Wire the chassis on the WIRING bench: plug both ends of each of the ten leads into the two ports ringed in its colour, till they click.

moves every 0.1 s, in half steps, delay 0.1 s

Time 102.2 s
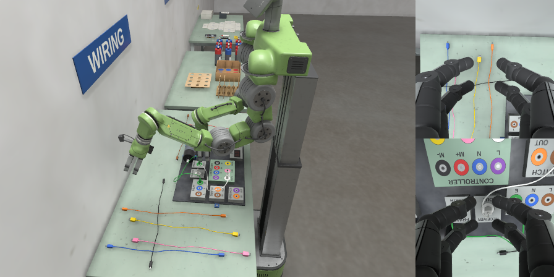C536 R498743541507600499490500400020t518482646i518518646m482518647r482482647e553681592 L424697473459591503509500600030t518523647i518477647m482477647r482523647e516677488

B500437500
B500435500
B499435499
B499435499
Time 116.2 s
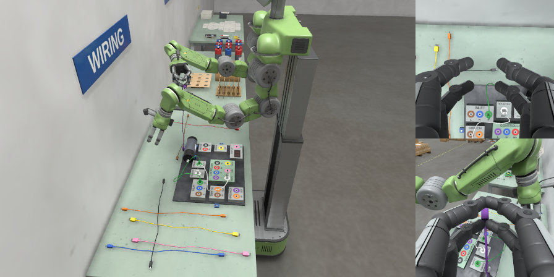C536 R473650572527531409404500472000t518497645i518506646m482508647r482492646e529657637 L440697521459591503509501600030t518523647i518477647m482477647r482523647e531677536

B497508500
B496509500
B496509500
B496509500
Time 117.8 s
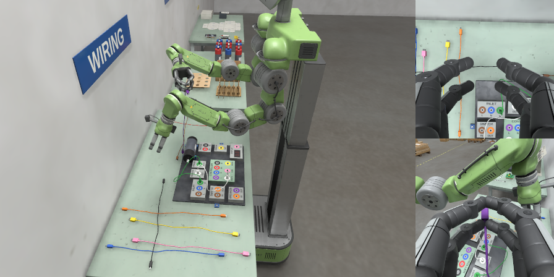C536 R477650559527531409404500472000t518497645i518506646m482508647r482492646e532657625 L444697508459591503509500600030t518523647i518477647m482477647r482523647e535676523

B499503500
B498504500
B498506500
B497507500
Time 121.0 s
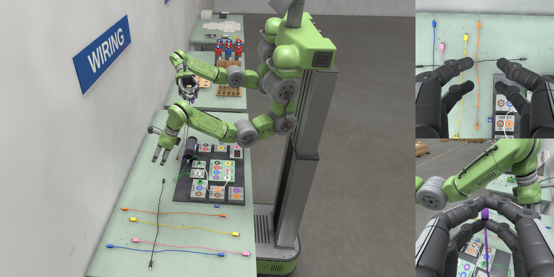C536 R483650537527531409404500472000t518497645i518506646m482508647r482492646e539657603 L450697486459591503509500600030t518523647i518477647m482477647r482523647e542676501

B497508500
B497508500
B498507500
B498505500
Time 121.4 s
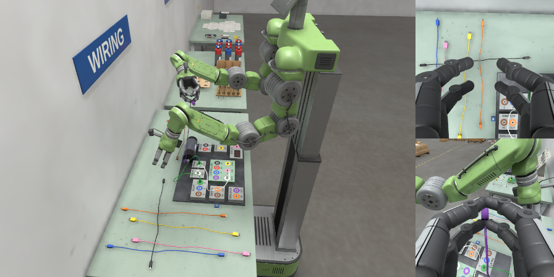C536 R485650533527531409404500472000t518497645i518506646m482508647r482492646e540657599 L451697482459591503509500600030t518523647i518477647m482477647r482523647e543676497

B498504500
hold
B500501500
B500501500
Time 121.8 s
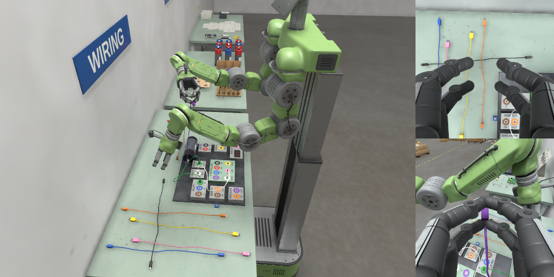C536 R485650531527531409404500472000t518497645i518506646m482508647r482492646e541657597 L452698480459591503509500600030t518523647i518477647m482477647r482523647e543677495

B499502500
B498503500
B498505500
B498506500
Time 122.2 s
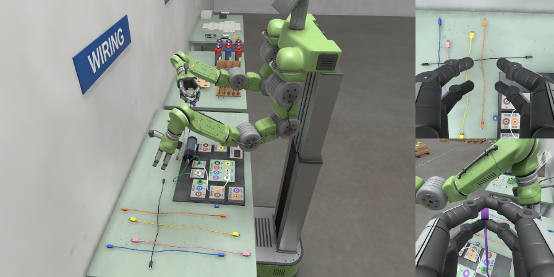C536 R485650531527531409404500472000t518497645i518506646m482508647r482492646e541657596 L452697480459591503509501600030t518523647i518477647m482477647r482523647e544677494

B498507500
B497508500
B496509500
B496509500
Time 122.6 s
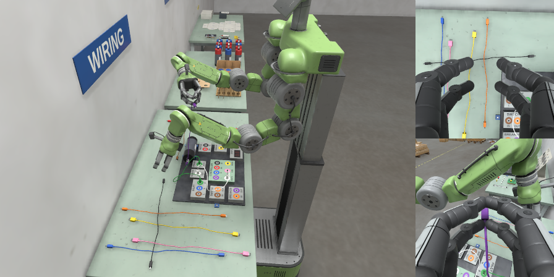C536 R486650527527531409404500472000t518497645i518506646m482508647r482492646e542657593 L453697476459591503509500600030t518523647i518477647m482477647r482523647e544677491

B496510500
B496510500
B496510500
B497509500
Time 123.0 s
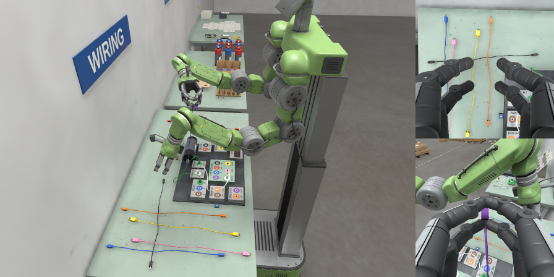C536 R488650523527531409404500472000t518497645i518506646m482508647r482492646e543657589 L454697472459591503509500600030t518523647i518477647m482477647r482523647e546677487

B497508500
B497508500
B497507500
B498506500
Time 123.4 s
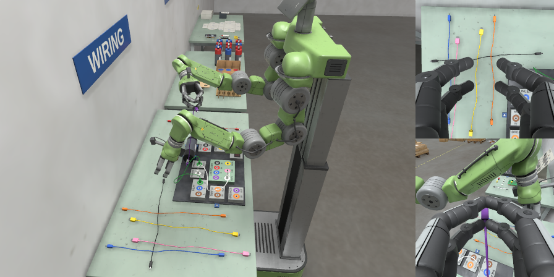C536 R489650519527531409404500472000t518497645i518506646m482508646r482492646e544657585 L455698468459591503509500600030t518523647i518477647m482477647r482523647e547676483

B498504500
B499503500
hold
B500501500
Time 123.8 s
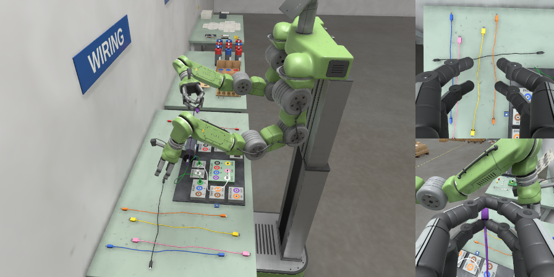C536 R489650517527531409404500472000t518497645i518506646m482508646r482492646e545657583 L456697466459591503509500600030t518523647i518477647m482477647r482523647e547677481

B499502500
B498504500
B497506500
B497508500
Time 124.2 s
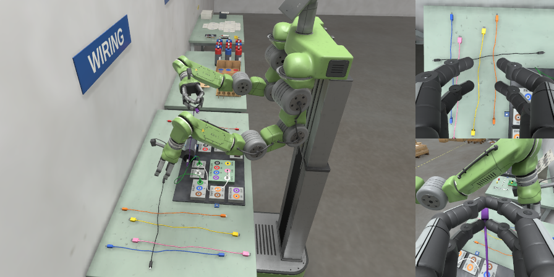C536 R489650517527531409404500472000t518497645i518506646m482508646r482492646e545657582 L456697466459591503509501600030t518523647i518477647m482477647r482523647e548677480

B497509500
B497509500
B496509500
B497508500
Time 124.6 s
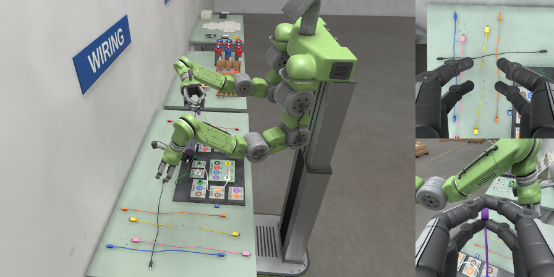C536 R491650512527531409404500472000t518497645i518506646m482508646r482492646e546657578 L457697461459591503509500600030t518523647i518477647m482477647r482523647e549677477

B497506499
B498505500
hold
hold
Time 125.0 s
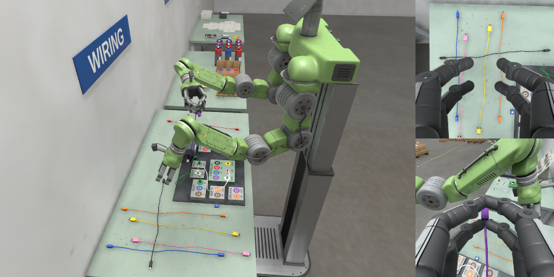C536 R492650509527531409404500472000t518497645i518506646m482508646r482492646e547657575 L458698458459591503509500600030t518523647i518477647m482477647r482523647e550677474

hold
hold
hold
hold
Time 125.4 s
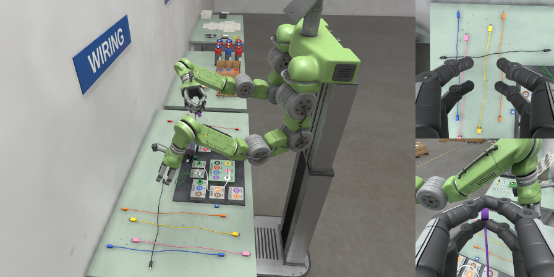C536 R491650509527531409404500472000t518497645i518506646m482508646r482492646e547657575 L458697458459591503509500600030t518523647i518477647m482477647r482523647e550676473

hold
hold
hold
hold
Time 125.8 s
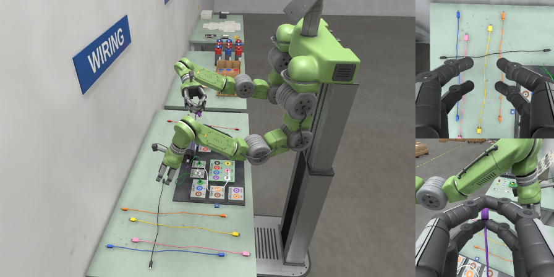C536 R492650509527531409404500472000t518497645i518506646m482508646r482492646e547657575 L458697458459591503509500600030t518523647i518477647m482477647r482523647e550677473

hold
hold
R492498509500502500500
R481498517500506500500e481510505 Le498498500
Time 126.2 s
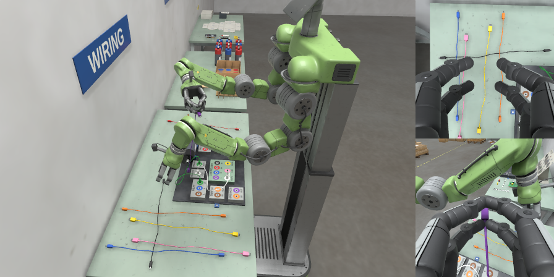C536 R491650509527531409404500472000t518497645i518506646m482508646r482492646e547657575 L458697458459591503509500600030t518523647i518477647m482477647r482523647e550677473

R465498524500508502500
R453498532500512502500
R440496540500516500500
R428500548500520500500
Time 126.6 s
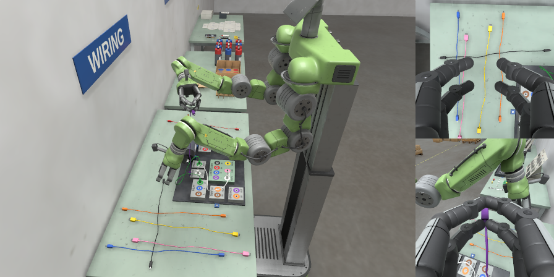C536 R484650514521531407403500477000t518497645i518506646m482508646r482492646e543658577 L458697458459591503509500600030t518523647i518477647m482477647r482523647e550676473

R415498555500528500500
R403498561500534500500
R399498565500538502500
R399498565500542502500
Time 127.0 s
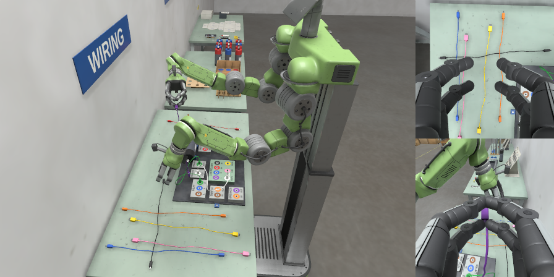C536 R465650525504531405400501496000t518497645i518506646m482508646r482492646e536655582 L458697458459591503509500600030t518523647i518477647m482477647r482523647e550676473

R399498563500546502500
R399498563502546500500
R406498560502544500500
R413498555500540502500
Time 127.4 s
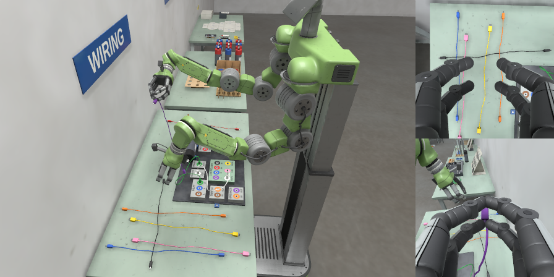C536 R442650539476531408403500526000t518497645i518506646m482508647r482492646e530654588 L458697458459591503509501600030t518523647i518477647m482477647r482523647e550676473

R420498548502536502500
R427498545502534500500
R434496539502530500500
R443498534502524498500
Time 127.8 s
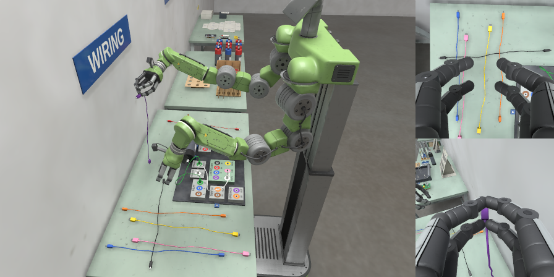C536 R423650550453532417413500549000t518497645i518506646m482508647r482492646e526652590 L458697458459591503509501600030t518523647i518477647m482477647r482523647e550676473

R452498530504520499500
R459498525504516499500
R468498519504514499500
R475496516502510498500
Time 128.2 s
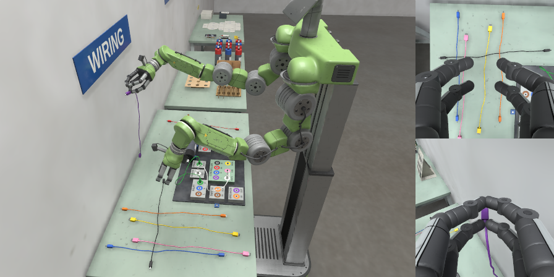C536 R411650557443534425421500561000t518497645i518506646m482508647r482492646e522647591 L458697458459591503509501600030t518523647i518477647m482477647r482523647e550676473

R484496511502508500500
R490498508
hold
R502498500
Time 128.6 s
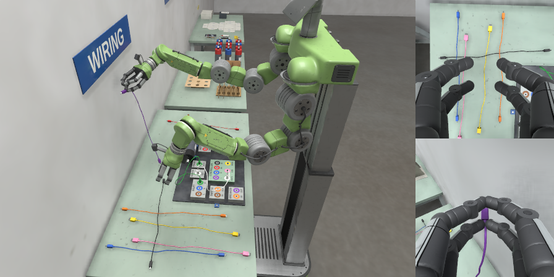C536 R406649559439536429424500565000t518497645i518506646m482508647r482492646e519645592 L458697458459591503509501600030t518523647i518477647m482477647r482523647e550676473

hold
hold
hold
hold
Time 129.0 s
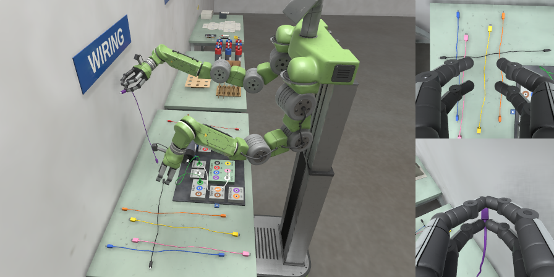C536 R406649559439536429424500565000t518497645i518506646m482508647r482492646e519645592 L458697458459591503509500600030t518523647i518477647m482477647r482523647e550676473

hold
R504498499
hold
hold
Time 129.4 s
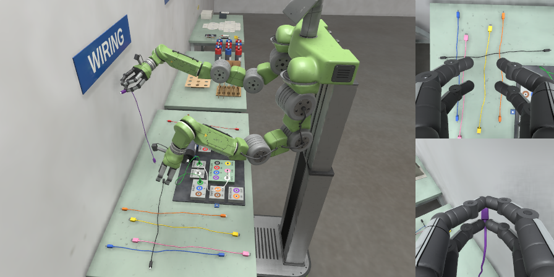C536 R406649559439536429424500565000t518497645i518506646m482508647r482492646e519645592 L458697458459591503509500600030t518523647i518477647m482477647r482523647e550676473

hold
hold
R499528508508508491500
R498560512515516483500
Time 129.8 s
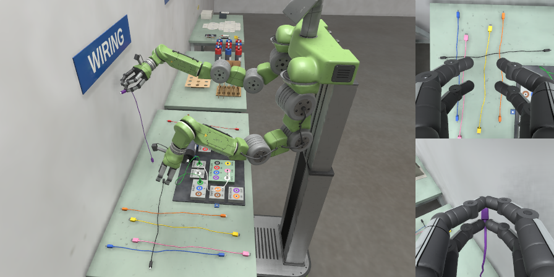C536 R406649559439535429424500565000t518497645i518506646m482508647r482492646e519645592 L458697458459591503509500600030t518523647i518477647m482477647r482523647e550676473

R529580499522516478500
R566584482527510474500
R593574470527502474500
R608560465525494474500
